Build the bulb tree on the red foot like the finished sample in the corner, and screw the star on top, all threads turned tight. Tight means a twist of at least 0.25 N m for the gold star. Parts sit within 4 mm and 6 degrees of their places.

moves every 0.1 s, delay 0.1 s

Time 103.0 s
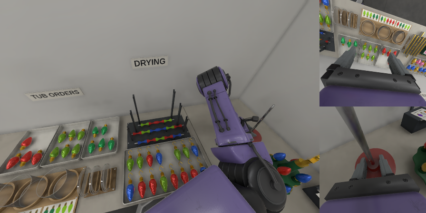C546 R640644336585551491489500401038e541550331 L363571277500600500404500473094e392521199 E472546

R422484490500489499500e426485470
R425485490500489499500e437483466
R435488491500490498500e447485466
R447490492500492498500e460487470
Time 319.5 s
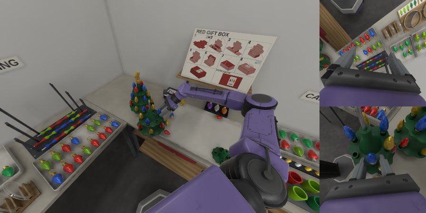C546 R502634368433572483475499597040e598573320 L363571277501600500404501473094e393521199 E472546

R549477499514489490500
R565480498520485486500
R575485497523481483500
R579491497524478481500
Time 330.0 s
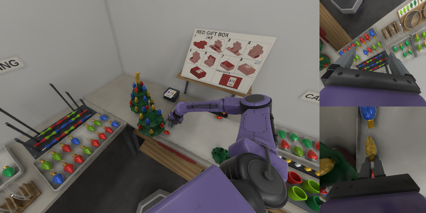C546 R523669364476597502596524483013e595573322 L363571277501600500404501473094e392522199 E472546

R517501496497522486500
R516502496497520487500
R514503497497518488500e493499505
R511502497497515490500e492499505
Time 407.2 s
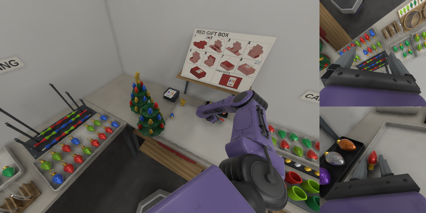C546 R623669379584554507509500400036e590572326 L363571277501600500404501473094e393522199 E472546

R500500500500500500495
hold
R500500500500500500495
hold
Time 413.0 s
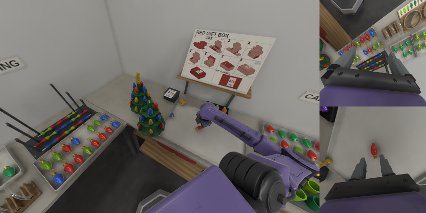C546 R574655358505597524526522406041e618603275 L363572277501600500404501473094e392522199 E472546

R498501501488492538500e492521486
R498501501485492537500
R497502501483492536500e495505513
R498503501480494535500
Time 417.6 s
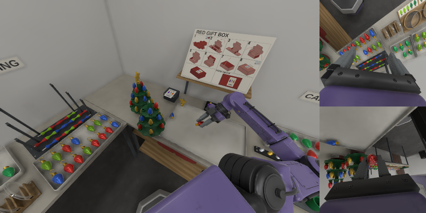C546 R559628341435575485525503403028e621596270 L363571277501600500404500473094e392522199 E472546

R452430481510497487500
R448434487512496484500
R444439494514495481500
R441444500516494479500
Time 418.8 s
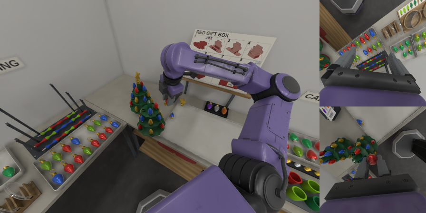C546 R508583343499598520551518416028e590548321 L363572277500600500404500473094e392522199 E472546

R441510536517492466500
R443520536515493467500e392488506
R448534535514493469500e399507503
R454548532511494472500e411526503
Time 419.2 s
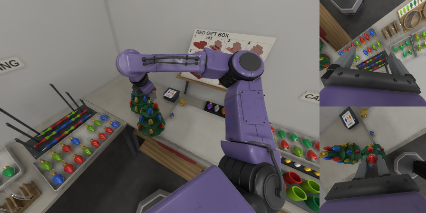C546 R490585353530588536563510423028e557536326 L363572277500600500404500473094e392522199 E472546

R467558525509495479500
R479562517506497486500
R490555510
R497544505
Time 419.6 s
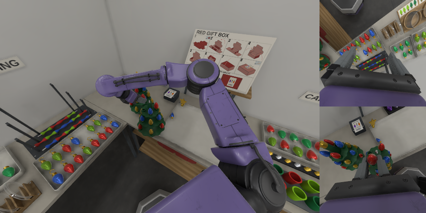C546 R477602361549573547569500427028e531547327 L363572277501600500404501473094e393522199 E472546

R501529503e497519506
R501517501
R501508501
hold
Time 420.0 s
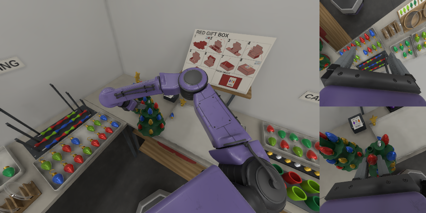C546 R476612362550572548569500428028e530552329 L363572277500600500404500473094e392522199 E472546

hold
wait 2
R500502499500499500500
R500503498499498500500
R500505498
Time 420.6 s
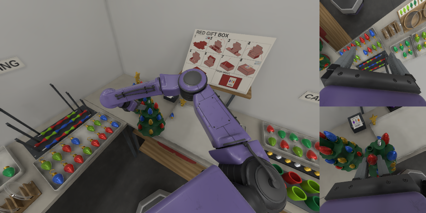C546 R476612362550572548569500428028e530552329 L363572277501600500404501473094e392522199 E472546

R500506498
R500507499
R500508499
R500508500
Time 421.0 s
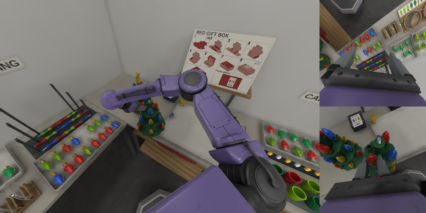C546 R476614362549572548570499429028e530553329 L363572277501600500404501473094e392522199 E472546

R500508500
R500508500
R500508500
R500506500
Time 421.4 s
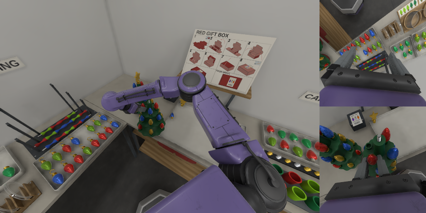C546 R476617362549572548570499429028e530554329 L363572277501600500404501473094e392522199 E472546

hold
hold
R500504500
hold
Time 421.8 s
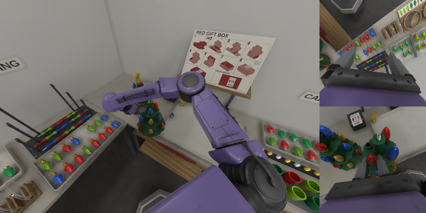C546 R476617362550572549570500429028e529554330 L363572277500600500404501473094e392522199 E472546

hold
hold
hold
hold
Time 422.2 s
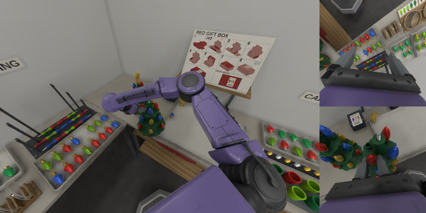C546 R476617362550572549570500429028e529554330 L363572277501600500404501473094e392522199 E472546

hold
hold
hold
hold
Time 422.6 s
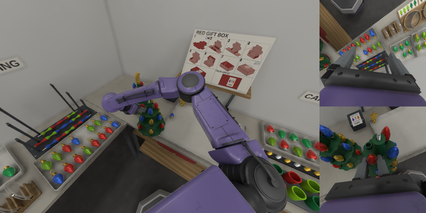C546 R476617362550572549570500429028e529554330 L363572277501600500404501473094e392522199 E472546

hold
hold
hold
hold
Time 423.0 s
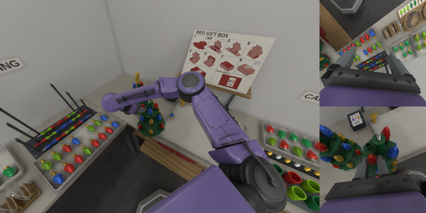C546 R476617362550572549570500429028e529554330 L363572277501600500404501473094e392522199 E472546

hold
hold
hold
hold
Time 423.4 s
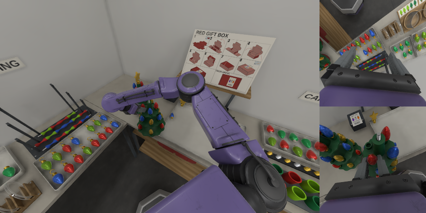C546 R476617362550572549570500429028e529554330 L363572277501600500404501473094e392522199 E472546

hold
hold
hold
hold
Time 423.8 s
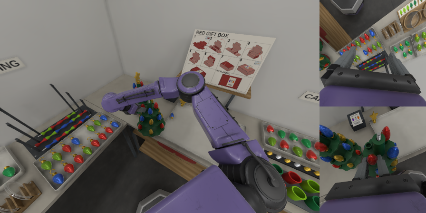C546 R476617362550572549570500429028e529554330 L363572277501600500404501473094e392522199 E472546

hold
hold
hold
hold
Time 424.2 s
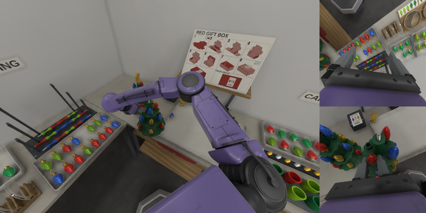C546 R476617362550572549570500429028e529554330 L363572277501600500404501473094e392522199 E472546

hold
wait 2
R501503498499497500500
R501503496499493500500
R502503492499486500500e519505507
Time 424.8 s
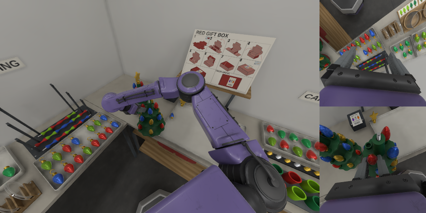C546 R476617362549572550571500430028e530554330 L363572277501600500404501473094e392522199 E472546

R504503489499480501500
R506503487499476501500
R508503487499474501500
R509503487499473500500e539512510
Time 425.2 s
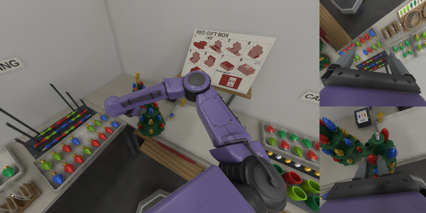C546 R477617359538571559584500445028e538555332 L363571277501600500404501473094e392522199 E472546

R510503488499473500500e542515509
R512503489499473500500e545519508
R513503491499473500500
R515502492499473500500
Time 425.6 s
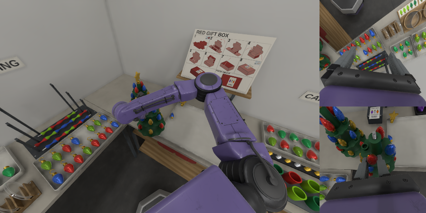C546 R480617355520571567596500471028e551560335 L363572277501600500404501473094e392522199 E472546

R515502494499473500500
R516502496499473500500
R516502498499472500500
R516502500499472499500e558518488
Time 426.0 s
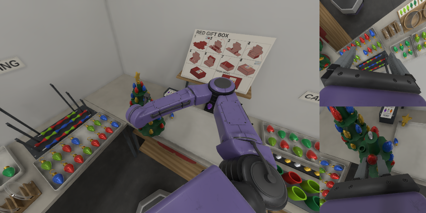C546 R484617354503571570600500496028e563564335 L363572277501600500404501473094e392522199 E472546

R516502502499472499500
R515502504500472500500
R515502506500472500500
R514502508500472500500
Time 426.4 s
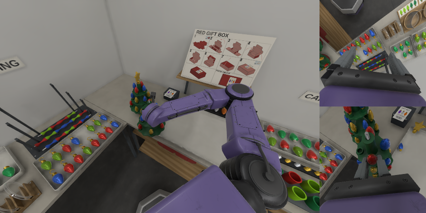C546 R489617354481572567596500528028e584569329 L363571277501600500404501473094e392522199 E472546

R513502510500472500500
R512502512500473500500
R510502513500474500500
R508502512500478500500
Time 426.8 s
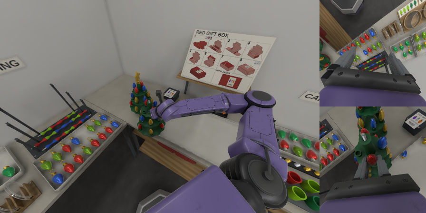C546 R493617357463572558584500554028e598571320 L363571277501600500404501473094e392522199 E472546

R505502510500482500512
R503502507
hold
hold
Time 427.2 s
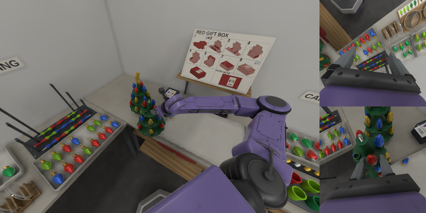C546 R494618359453572551573500568040e603571316 L363571277501600500404501473094e392522199 E472546

R501498500501499500500
R502491498
R504482497500500500500
R509465499496502499500
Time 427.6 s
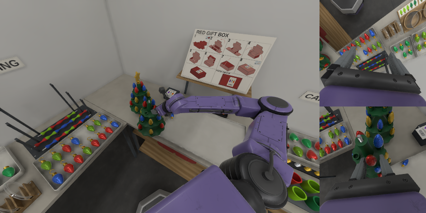C546 R495617359452572550572499569040e604571315 L363571277501600500404501473094e392522199 E472546

R515451502491504499500
R524448509483508497500
R530454515476512496500
R533468522470516495500
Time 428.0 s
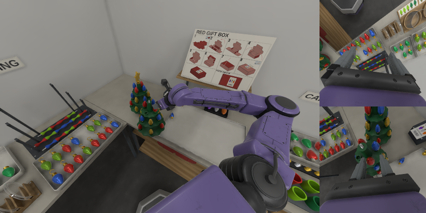C546 R500603360456577545576505565040e605567314 L363571277501600500404501473094e392522199 E472546

R532481527468518494500e485489513
R531494531467520492500e477490519
R531504534468521490500
R530514534469522489500
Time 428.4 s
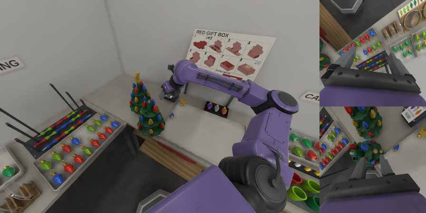C546 R510597368468592524587518545040e599564318 L363571277500600500404500473094e392522199 E472546

R530523535470522487500
R528534534472522486500
R527545533474521486500
R524556530478519486500
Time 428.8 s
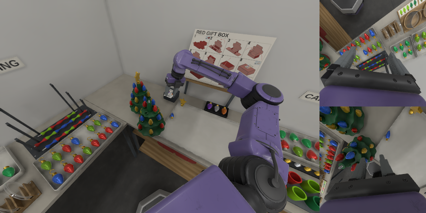C546 R519605379483599499597517518040e589562325 L363571277500600500404500473094e392522199 E472546

R521565527482517487500e462516520
R517573521486513489500
R513579516490510491500
R509583511493507493500
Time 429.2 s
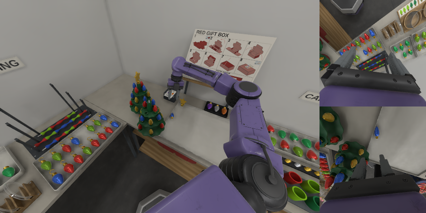C546 R524621386494598482600507500040e580565330 L363571277500600500404500473094e392522199 E472546

R507584507
R504579504498503497500
R503571502e483533503
R501557501
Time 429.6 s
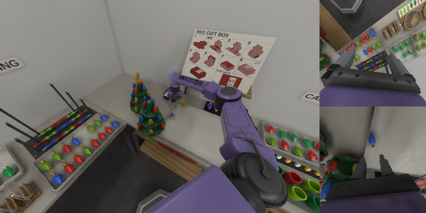C546 R527648389498597475600500493040e570576334 L363571277501600500404500473094e392522199 E472546

R501543501
R500528501
R500516500
R500508500
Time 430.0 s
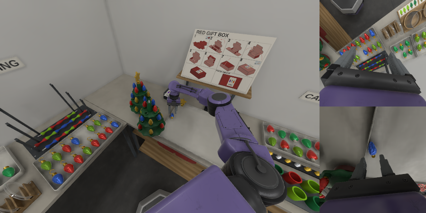C546 R527662389499597475600500493040e567582334 L363572277500600500404500473094e392522199 E472546

hold
hold
hold
R501504501
R502508502501501500500
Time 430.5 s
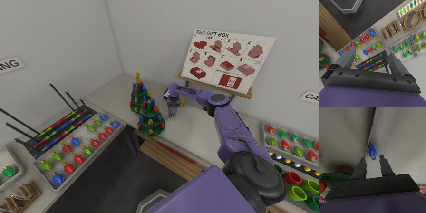C546 R527663389499597475600500493040e567582334 L363572277501600500404501473094e392522199 E472546

R502512502
R502514501
R504511500500501501500
R507507499
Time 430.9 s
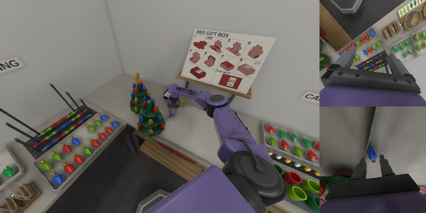C546 R528666390498597476600500492040e566584334 L363572277501600500404501473094e392522199 E472546

R510503499
R512501499
R514500499
R514500499
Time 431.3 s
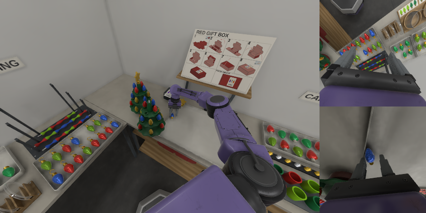C546 R530668390497597476600501492040e567584333 L363572277501600500404501473094e392522199 E472546

R511501499
R509502499
R504503500
R501506500
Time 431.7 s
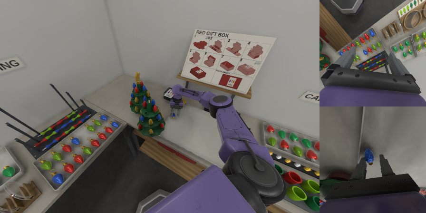C546 R534668390497597476600501492040e570584333 L363572277501600500404501473094e392522199 E472546

R500509500500500499500
R500512499
R501514499
R503514499499500499495
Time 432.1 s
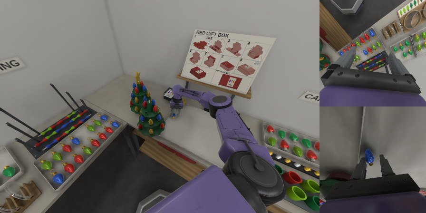C546 R533669390496597477600502491041e570585333 L363572277501600500404501473094e393522200 E472546

R505512500
R501505501500500499495
hold
R499499499500500499495
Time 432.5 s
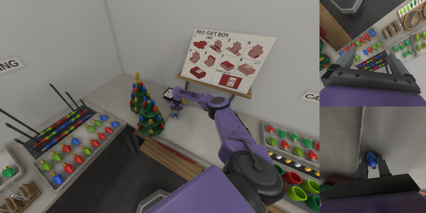C546 R534672389498597476600500491031e568586332 L363571277500600500404500473094e392522199 E472546

R499499500500500500500
R500500500500500500495
hold
hold
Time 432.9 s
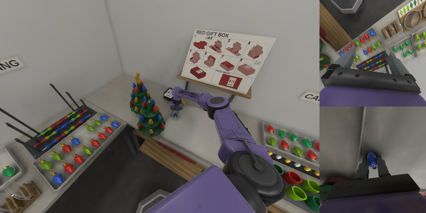C546 R534672389498597476600500492027e568586333 L363572277501600500404501473094e392522199 E472546

hold
R500490500
R500478500
R500456500e518480498
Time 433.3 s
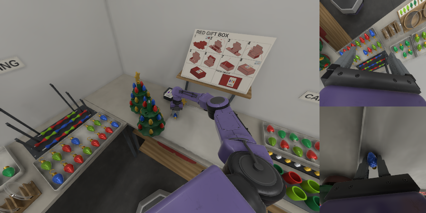C546 R534671389498597476600500491027e569585333 L363572277501600500404501473094e392522199 E472546

R500438499e523472496
R498422498502500500500e527466495
R496413497503500500500e526465494
R493410495506500500500
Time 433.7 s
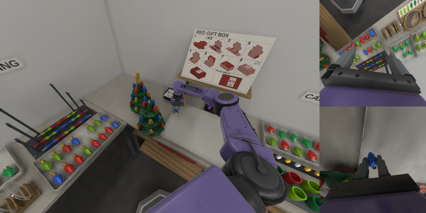C546 R533653389498597477600500491027e577576332 L363572277501600500404500473094e392522199 E472546

R490409493508499500500
R485411489513499500500
R479414485517499499500
R472420481523499499500e521473486
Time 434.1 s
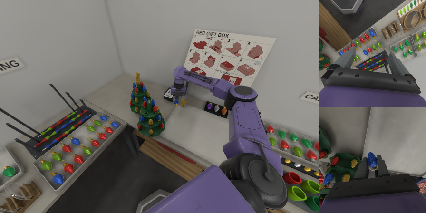C546 R531629388498599485600501492027e582568329 L363572277501600500404501473094e392522199 E472546

R466427477528499499500e518479487
R461437474533499499500
R458446472536499499500
R455457470539498499500
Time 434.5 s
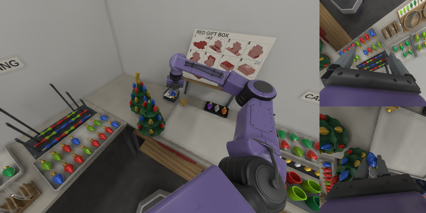C546 R521606382499599512600502493027e589560325 L363572277501600500404501473094e392522199 E472546

R453465469540498499500
R451474468541498499500
R451482467541498499500e472486510
R450490467542498499500
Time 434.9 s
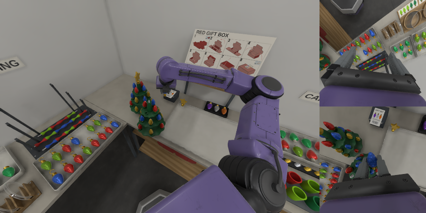C546 R506593372501583556600502496027e586553325 L363571277501600500404500473094e392522199 E472546

R451498467542498498500
R451510468541499498500
R454522469539499499500e417489515
R461535474533499499500e419500513
